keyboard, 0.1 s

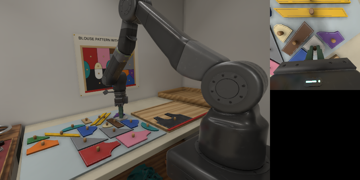R -95 299 792, 0 100 0, 6 0 100, 12. Base. Camera 1128, -1 18 98, 100 4 0

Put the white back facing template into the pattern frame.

> r11 x12
